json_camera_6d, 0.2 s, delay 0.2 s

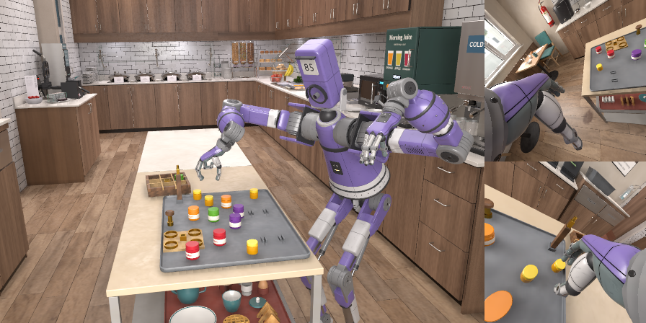R -137 66 1740, 1 96 27, -99 -3 15, 52, tips 15 13 124, 24 80 125, 6 80 125, -10 40 66. L 406 -15 1271, 2 96 27, 75 -19 63, 96, tips 15 12 123, 21 -106 124, 4 -106 125, -13 -107 122. Base. Camera 632, -2 -96 -27
{"right": {"position": [-0.137, 0.066, 1.740], "rotation": [-0.157, 0.268, -0.951, -0.988, -0.033, 0.153], "gripper": 0.052, "thumb": [0.015, 0.013, 0.124], "index": [0.024, 0.080, 0.125], "middle": [0.006, 0.080, 0.125], "ring": [-0.010, 0.040, 0.066]}, "left": {"position": [0.406, -0.015, 1.271], "rotation": [-0.657, -0.191, 0.729, 0.753, -0.187, 0.630], "gripper": 0.096, "thumb": [0.015, 0.012, 0.123], "index": [0.021, -0.106, 0.124], "middle": [0.004, -0.106, 0.125], "ring": [-0.013, -0.107, 0.122]}, "base": [0.000, 0.000, 0.000]}

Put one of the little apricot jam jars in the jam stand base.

{"right": {"position": [-0.076, 0.086, 1.670], "rotation": [-0.048, 0.267, -0.963, -0.999, -0.001, 0.050], "gripper": 0.052, "thumb": [0.015, 0.013, 0.124], "index": [0.024, 0.080, 0.125], "middle": [0.006, 0.080, 0.125], "ring": [-0.010, 0.041, 0.065]}, "left": {"position": [0.406, -0.015, 1.271], "rotation": [-0.657, -0.191, 0.729, 0.753, -0.187, 0.630], "gripper": 0.096, "thumb": [0.015, 0.012, 0.123], "index": [0.021, -0.106, 0.124], "middle": [0.004, -0.106, 0.125], "ring": [-0.013, -0.107, 0.122]}, "base": [0.000, 0.000, 0.000]}
